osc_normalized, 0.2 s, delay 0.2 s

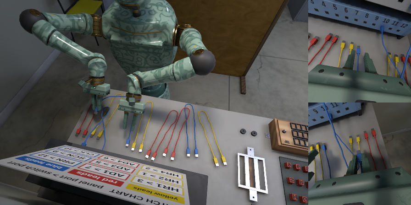R 511 -113 93, 57 -1 -82, -3 -100 -2, 14. L 571 64 76, 74 -2 -68, -3 -100 -1, 27. Base. Camera 905 270 805, -55 -14 -82, -22 97 -2

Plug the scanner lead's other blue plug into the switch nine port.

[0.000, 0.000, 0.000, 0.000, 0.000, 0.000, 1.00, 0.005, 0.002, -0.017, 0.001, -0.015, 0.002, 0.51, 0.000, 0.000, 0.000]
